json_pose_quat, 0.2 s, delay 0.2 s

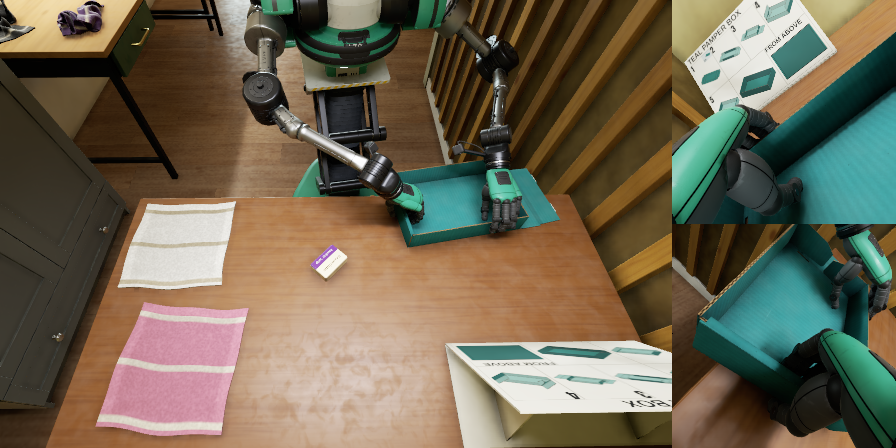R 558 48 20, 0 -6 -100, -2 100 -6, 23, tips 14 28 123, 19 65 125, 3 66 125, -13 66 121, -27 69 110. L 630 271 26, 41 -7 -91, -90 12 -41, 42, tips 16 -23 123, 20 -83 125, 4 -79 125, -12 -75 122, -27 -89 109. Base. Camera 1051 -212 774, -54 9 -84, 17 99 0
{"right": {"position": [0.558, 0.048, 0.020], "rotation": [0.001, 0.011, -0.999, 0.030], "gripper": 0.023, "thumb": [0.014, 0.028, 0.123], "index": [0.019, 0.065, 0.125], "middle": [0.003, 0.066, 0.125], "ring": [-0.013, 0.066, 0.121], "little": [-0.027, 0.069, 0.110]}, "left": {"position": [0.630, 0.271, 0.026], "rotation": [0.133, -0.644, 0.736, -0.163], "gripper": 0.042, "thumb": [0.016, -0.023, 0.123], "index": [0.020, -0.083, 0.125], "middle": [0.004, -0.079, 0.125], "ring": [-0.012, -0.075, 0.122], "little": [-0.027, -0.089, 0.109]}, "base": [0.000, 0.000, 0.000]}

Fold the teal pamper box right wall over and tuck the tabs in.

{"right": {"position": [0.560, 0.048, 0.024], "rotation": [0.003, 0.011, -0.999, 0.031], "gripper": 0.026, "thumb": [0.015, 0.026, 0.124], "index": [0.020, 0.067, 0.126], "middle": [0.004, 0.068, 0.125], "ring": [-0.013, 0.068, 0.121], "little": [-0.027, 0.069, 0.109]}, "left": {"position": [0.629, 0.271, 0.012], "rotation": [0.132, -0.646, 0.735, -0.161], "gripper": 0.049, "thumb": [0.015, -0.015, 0.124], "index": [0.021, -0.080, 0.125], "ring": [-0.012, -0.074, 0.122], "little": [-0.028, -0.090, 0.109]}}
